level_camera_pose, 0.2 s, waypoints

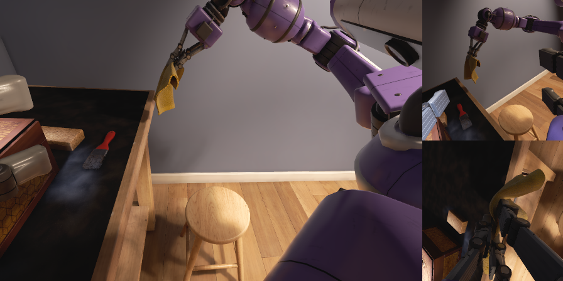R -97 190 659, -62 78 -5, 78 63 8, 4. L -184 96 167, 44 11 89, 90 -1 -45, 128. Camera 1251, 5 58 82, 100 -9 0
R476548415438578495578563508004 L454524292544511589590499455128

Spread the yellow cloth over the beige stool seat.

R491576412429570494570571506008 L454524292544511589590499456128
